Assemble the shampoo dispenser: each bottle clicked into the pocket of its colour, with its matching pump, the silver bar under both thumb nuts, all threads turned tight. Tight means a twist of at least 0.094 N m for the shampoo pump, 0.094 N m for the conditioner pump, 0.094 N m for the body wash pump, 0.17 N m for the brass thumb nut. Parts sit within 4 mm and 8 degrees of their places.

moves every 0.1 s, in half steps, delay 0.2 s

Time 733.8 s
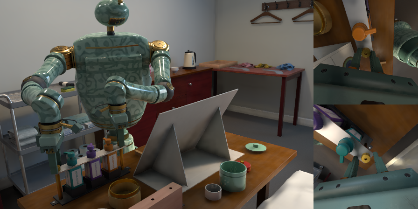C514 R415602452498600500512500401040e378546514 L460601497502600500469500595023e505563550

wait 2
L500500500500506500517
L500500500500510500500
hold
L500500502
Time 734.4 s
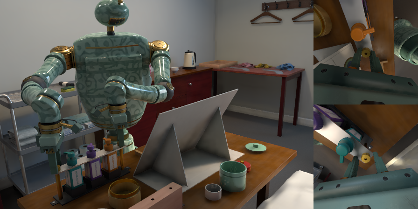C514 R415602452498600500512500401040e378546514 L460601497502600500474500597023e505563550

hold
hold
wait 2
R500486502 L500486502
R500470502 L500470500500498500500
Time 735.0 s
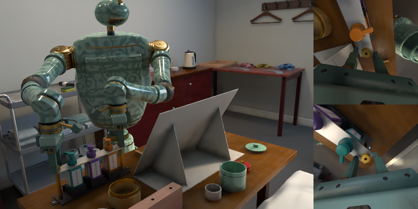C514 R415602452498600500512500401040e378546514 L460602496502600500477500597040e505564550

R493446507500492500500 L505448493500492500500
R485432518500482500500 L515432484500482500500
R466434537500462500500 L534434467500460500500e510448477
R451448555502446500500 L548446451500440500500
